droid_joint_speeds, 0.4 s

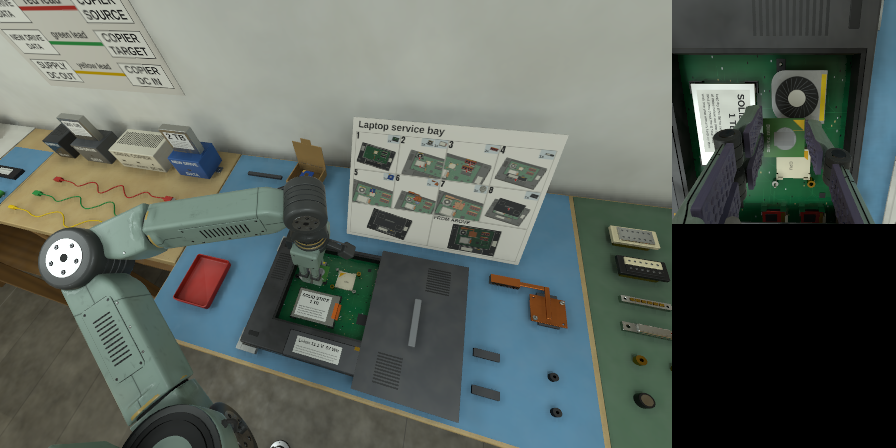R joints -59 110 74 124 66 97 21, 586 -29 946, -1 11 -99, 100 0 -1, 37. Torso joints 618. Base. Camera 342 -226 1562, 50 25 -83, 28 -95 -12

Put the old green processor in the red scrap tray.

[-0.69, -0.19, -0.13, 0.18, 0.13, 0.13, 0.51, 0.71, 0.000, 0.000, 0.000, 0.000]
